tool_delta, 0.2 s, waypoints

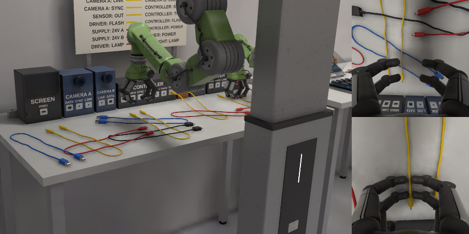R 291 553 2043, 0 100 0, -83 0 -55, 5, tips 19 -13 131, 18 8 131, -18 10 131, -18 -10 131. L -127 466 1633, 0 100 0, -81 0 -59, 40, tips 18 28 130, 18 -27 130, -18 -27 130, -18 27 130. Base. Camera 551, 1 30 95, 100 -2 0

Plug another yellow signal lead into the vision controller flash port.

R500500501500500500495t500505500i500495500m500501500r500500500 L500500500500500500501t500500500i500500500m500500500r500500500 B500500500
